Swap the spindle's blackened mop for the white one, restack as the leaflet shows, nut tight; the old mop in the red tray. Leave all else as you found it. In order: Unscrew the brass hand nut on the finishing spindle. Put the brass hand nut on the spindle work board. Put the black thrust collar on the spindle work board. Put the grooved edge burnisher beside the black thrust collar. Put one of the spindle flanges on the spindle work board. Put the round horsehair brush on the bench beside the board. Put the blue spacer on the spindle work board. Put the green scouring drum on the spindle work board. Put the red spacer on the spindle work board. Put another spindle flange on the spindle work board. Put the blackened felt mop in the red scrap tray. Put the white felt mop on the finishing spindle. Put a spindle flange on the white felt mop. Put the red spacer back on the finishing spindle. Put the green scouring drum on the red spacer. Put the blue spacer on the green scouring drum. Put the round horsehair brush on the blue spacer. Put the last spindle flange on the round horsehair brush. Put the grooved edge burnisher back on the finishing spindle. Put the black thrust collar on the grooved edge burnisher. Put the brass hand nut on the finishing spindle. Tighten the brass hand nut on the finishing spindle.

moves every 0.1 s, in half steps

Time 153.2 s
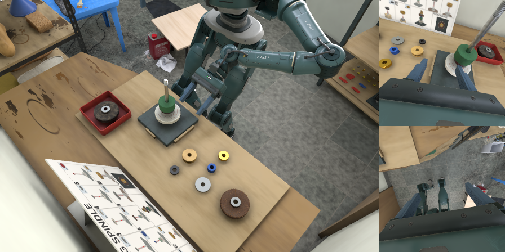C556 R449653495500600500425500566110e423612564 L505689394440550437427500569065e611649415

L545532404500490498500
L541530402500490498500
L539530402500490500500
L539530402500488500500
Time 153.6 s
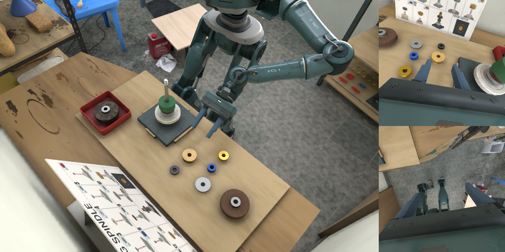C556 R449653495500600500425500566110e423612564 L515696374445550433422500563050e617649417

L539530404500488500500e502498500
L536526409500490500500e496496498
L530522427500492500500
L520516450
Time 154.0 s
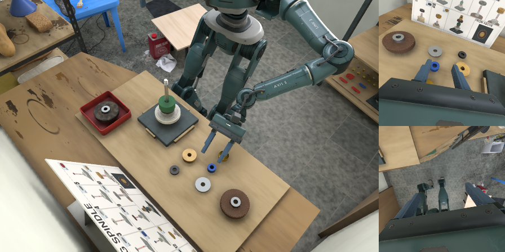C556 R449653495500600500425500566110e423611564 L522702355450550429418500557050e617649417

L511508477500498500500
hold
hold
hold
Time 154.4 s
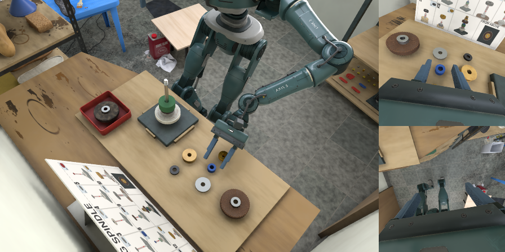C556 R449653495500600500425500566110e423611564 L524703352451550429418500557050e616649417

L496514496500500500487
L493526491
L491530489
L493526491
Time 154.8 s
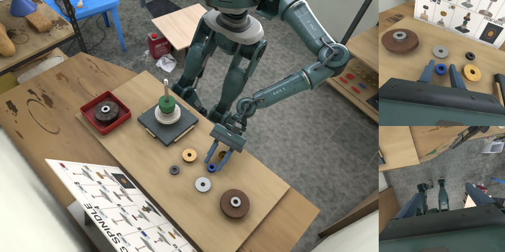C556 R449653495500600500425500566110e423611564 L522707350451550429418500557037e614651416

L496518496
hold
L500500500
L500500500500500500482
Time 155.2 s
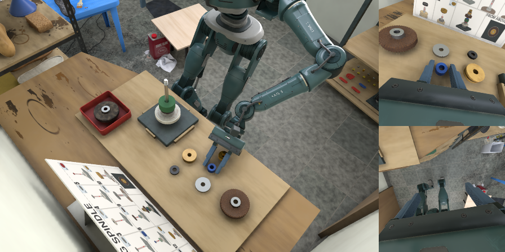C556 R449653495500600500425500566110e423611564 L522709350451550429418500557037e613652416

hold
hold
hold
L500496500
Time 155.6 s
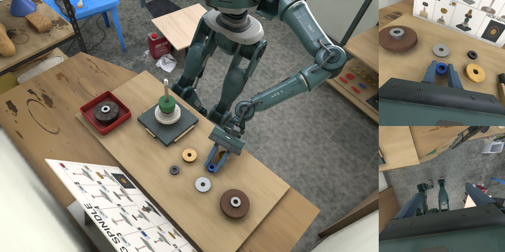C556 R449653495500600500425500566110e423611564 L522709350451550429418500557027e613652416

L498474504
L491450511
L477428530500504500500
L465418546500508500500
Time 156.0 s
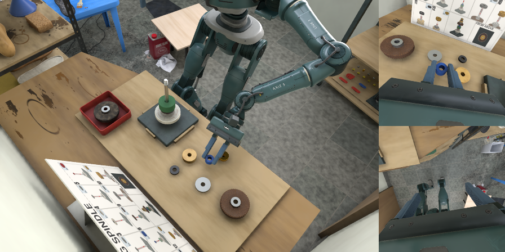C556 R449653495500600500425500566110e423611564 L520700353450550429418500558027e614649416

L456414556500510500500
L451416559500510500500
L451418561500510500500
L451420561500508500500
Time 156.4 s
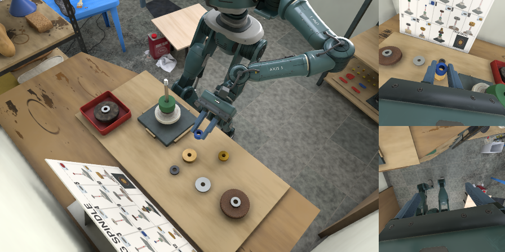C556 R449653495500600500425500566110e423611564 L509680367445550433423500564027e614644415

L451418561500508500500
L453418561500510500500e473470487
L451418561500510500500
L451420561500510500500
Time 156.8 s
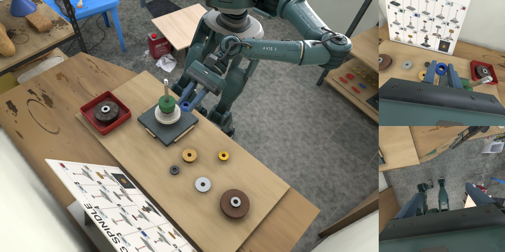C556 R449653495500600500425500566110e423612564 L498662380441550437427500569027e608638412

L451424563500510500500
L449430565500508502500
L449452565
L453480559500502500500
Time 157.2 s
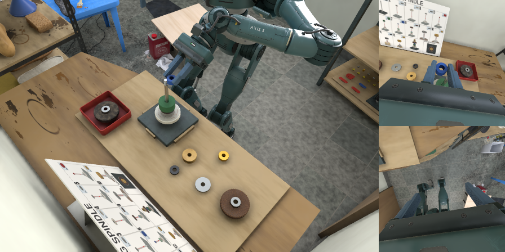C556 R449653495500600500425500566110e423612564 L488650394437550440431500572027e597633410

L467510541
L484526520
L495524508
hold
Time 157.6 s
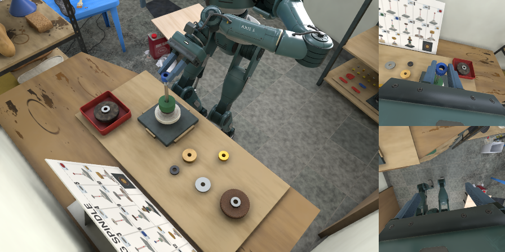C556 R449653495500600500425500566110e423612564 L484654398437550440431500572027e591634409

hold
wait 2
L498502500
L498504500
L498510502
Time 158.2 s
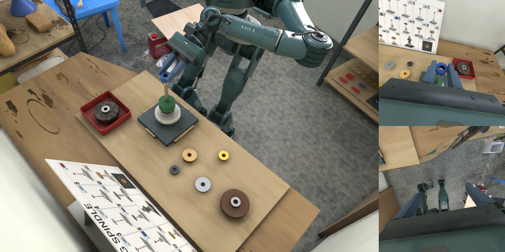C556 R449653495500600500425500566110e423612564 L484654398437550440431500572027e590634409

L500512500
L500512500
L500512500
L500512502
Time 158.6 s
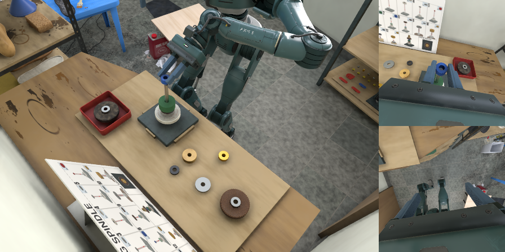C556 R449653495500600500425500566110e423612564 L484656398437550440431500572027e590635409

L500512500
L500510500
L500510500
L500512500
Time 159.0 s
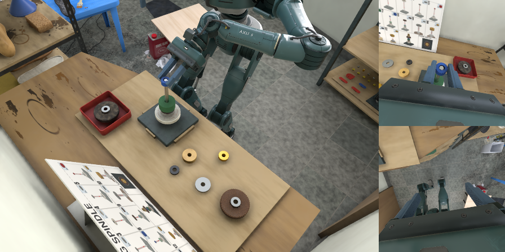C556 R449653495500600500425500566110e423612564 L484659398437550440431500572027e590636409

L500512500
L502508500
hold
hold
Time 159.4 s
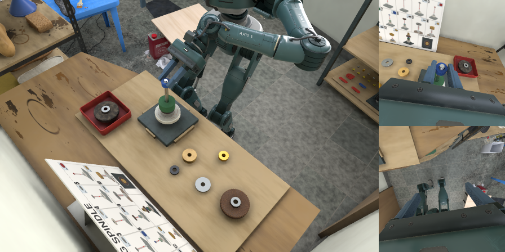C556 R449653495500600500425500566110e423612564 L484661398437550440431500573027e591637409

hold
L500526500e500502500
L500554500e500516498
L500576500
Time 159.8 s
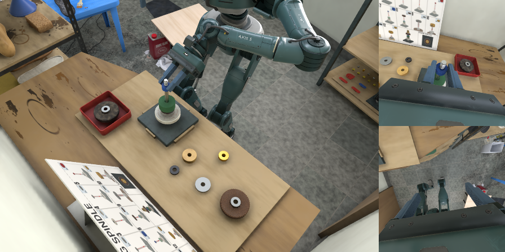C556 R449653495500600500425500566110e423612564 L484666398437550440431500572027e591638409

L500580500
L500564500
L500540502
L500518502
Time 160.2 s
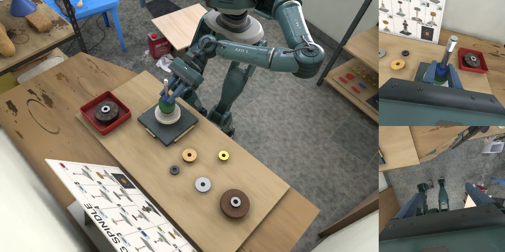C556 R449653495500600500425500566110e423612564 L484679398437550440431500572027e590645409

L500506500
hold
hold
L500502500500500500510
L500502500500500500506
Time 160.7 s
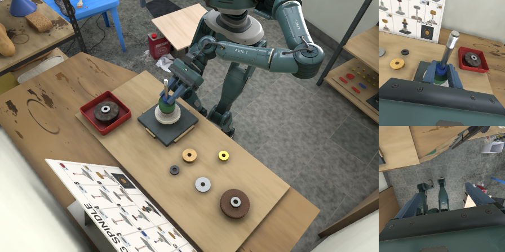C556 R449653495500600500425500566110e423612564 L484680398437550440431500572032e590645409

hold
hold
L511494505500500500517
L532490518
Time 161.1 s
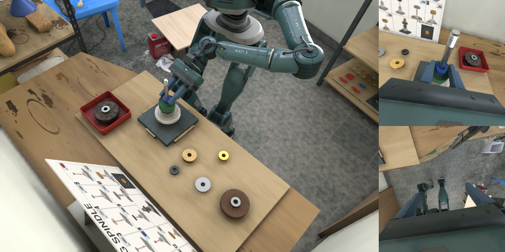C556 R449653495500600500425500566110e423612564 L485680399437550440431500572036e591645409

L550490518500500500516
L564498505500498500500
L567512475500494500500
L567526443500492500500
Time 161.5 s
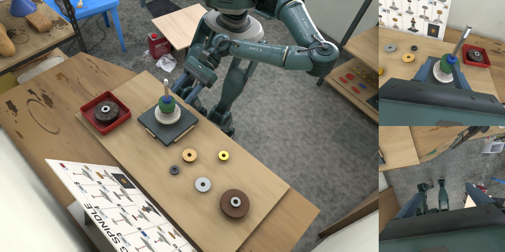C556 R449653495500600500425500566110e423612564 L497680399438550439430500571052e603645411

L561530418500490500500
L557528406500490500500
L553524401500490498500
L551522399500490500500
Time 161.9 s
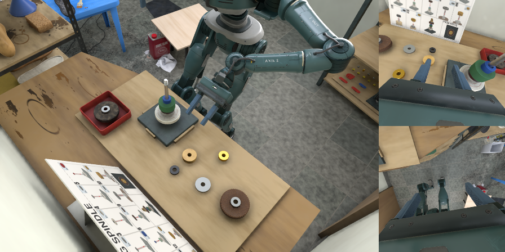C556 R449653495500600500425500566110e423612564 L508685383442550435425500567052e615645416

L551520401500490500500e523488511
L551520401500490500500e515490508
L551520401500490500500
L551524401500490500500
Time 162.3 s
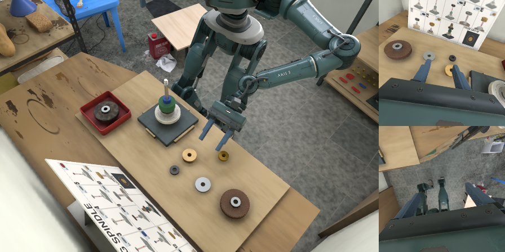C556 R449653495500600500425500566110e423612564 L521690359448550431420500560052e619644418

L551522401500490500500
L549520401500490500500
L549520403500490500500
L549520401500490498500
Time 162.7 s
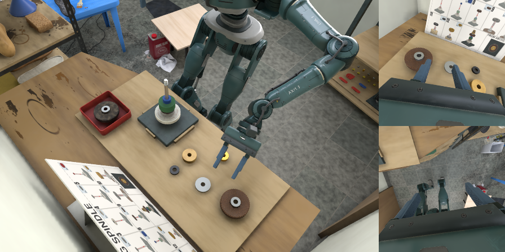C556 R449653495500600500425500566110e423612564 L531695337453550427416499554052e617644417

L546518412500490498500
L534514431500492500500
L523508456
L508504481
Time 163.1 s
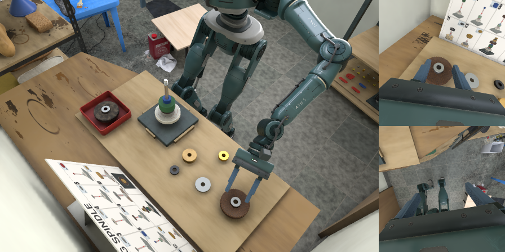C556 R449653495500600500425500566110e423612564 L539698322457550425413500550052e612645415

L502500496
hold
hold
L496510496500500500487
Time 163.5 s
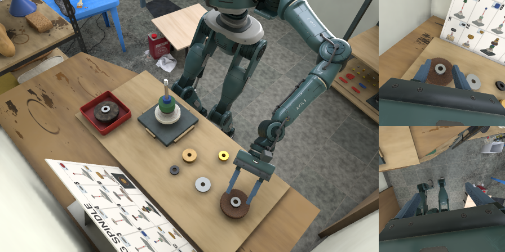C556 R449653495500600500425500566110e423612564 L539698322457550425413500550052e612645415

L495520491
L493522489
L495520489
hold
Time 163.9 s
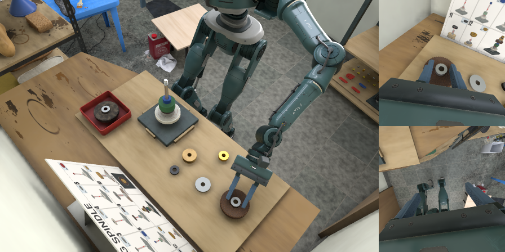C556 R449653495500600500425500566110e423612564 L538703320457550425413500550039e609647413

hold
L500500500
L500500500500500500482
hold
hold
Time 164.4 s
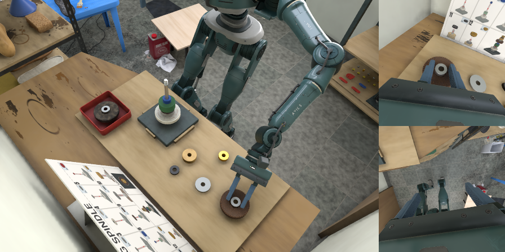C556 R449653495500600500425500566110e423612564 L538703320457550425413500550030e608647413

hold
L500496500
L495474506
L488450515
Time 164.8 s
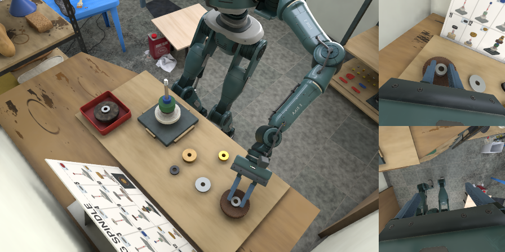C556 R449653495500600500425500566110e423612564 L538702320457550425413500550029e609646413

L474434539500504500500
L457430562500508500500
L450430575500510500500
L445432578500512500500
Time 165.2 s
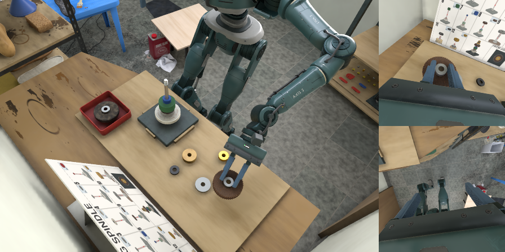C556 R449653495500600500425500566110e423612564 L530687331454550427416500554029e615641415

L445432578500512500500
L445434578500510500500
L445434578500510502500
L443434578500512502500e494476499
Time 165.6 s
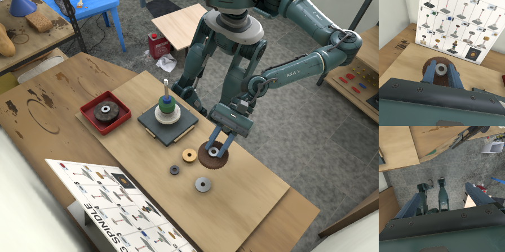C556 R449653495500600500425500566110e423612564 L519672348448550431420500560029e616638416

L445434578500512500500
L445432577500510500500
L445434578500510500500
L445434578500510500500
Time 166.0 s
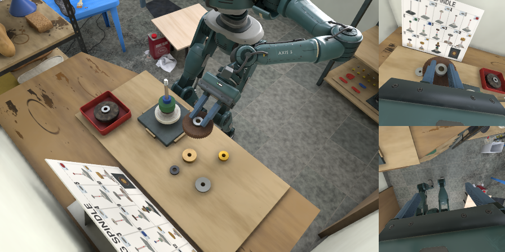C556 R449653495500600500425500566110e423612564 L507658365443550435425500566029e613633415

L445434578500512500500
L445438578500512500500
L442450584500508500500
L440462588500504502500
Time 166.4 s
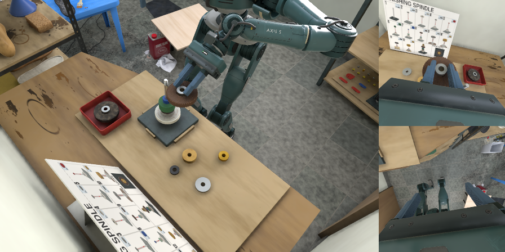C556 R449653495500600500425500566110e423612564 L495646382438550440430500572029e604627412

L443478582500502502500
L452496571500502500500e443480492
L467516549e456488495
L483530526
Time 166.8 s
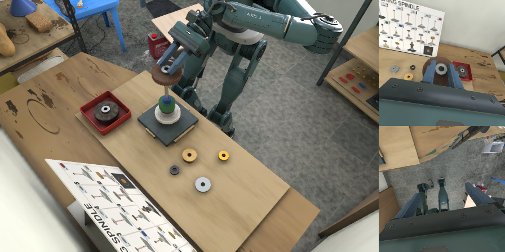C556 R449653495500600500425500566110e423612564 L485644397437550440431500573029e592623410

L495524508
hold
L500500500
hold
hold
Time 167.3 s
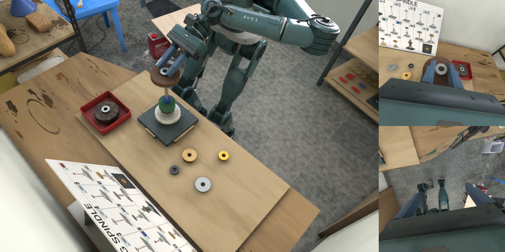C556 R449653495500600500425500566110e423612564 L484648398437550440431500573029e591624410

L500500500
L500502502
L500506502
L500510502
L500512500
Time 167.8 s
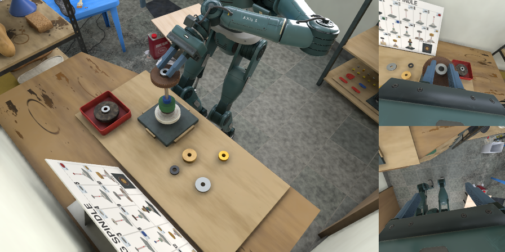C556 R449653495500600500425500566110e423612564 L484648398437550440431500573029e591625410

L500512500
L500512500
L500512500
L500512500
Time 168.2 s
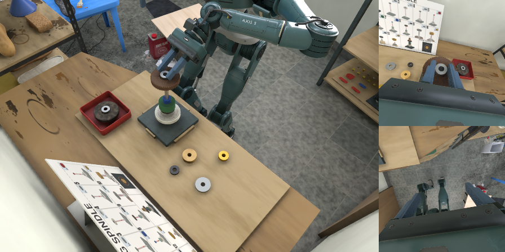C556 R449653495500600500425500566110e423612564 L484651398437550440431500573029e591626410

L500512500
L500510500
L500510500
L500510500
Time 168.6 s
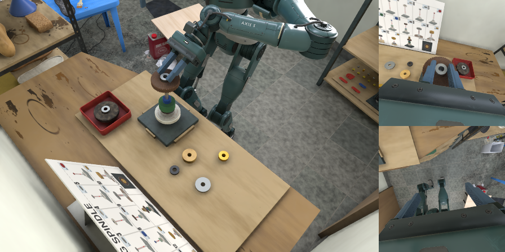C556 R449653495500600500425500566110e423612564 L484654398437550440431500573029e591627410

hold
hold
L500500500
hold
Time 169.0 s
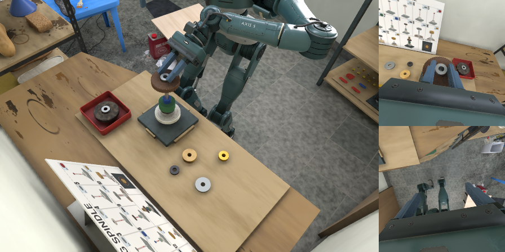C556 R449653495500600500425500566110e423612564 L484654398437550440431500573029e591627410

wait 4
L500500500
L502500500
L502502500
L502502500
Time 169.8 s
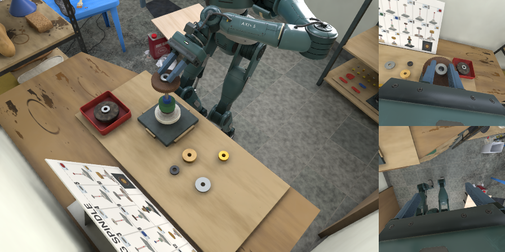C556 R449653495500600500425500566110e423612564 L484654398437550440431500573029e591627410

hold
hold
L500502500
hold
L500502500
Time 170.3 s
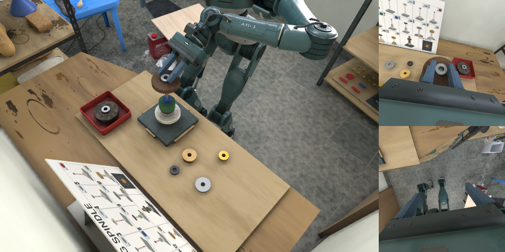C556 R449653495500600500425500566110e423612564 L484654398437550440431500573029e591627410

hold
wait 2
L500522502
L500546502
L498560500
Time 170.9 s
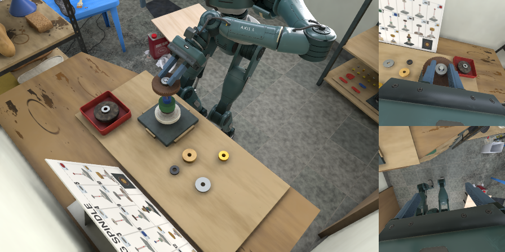C556 R449653495500600500425500566110e423612564 L484659398437550440431500573029e591630409

L498562500
L500550500
L500532500
L500514500
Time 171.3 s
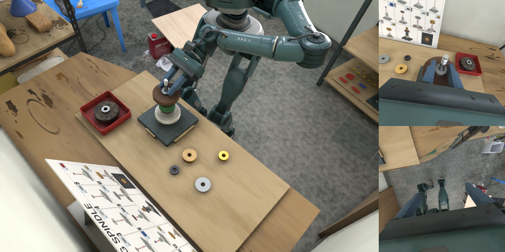C556 R449653495500600500425500566110e423612564 L484670398437550440431500573029e590635409

hold
hold
L500502500500500500510
L500502500502500500506
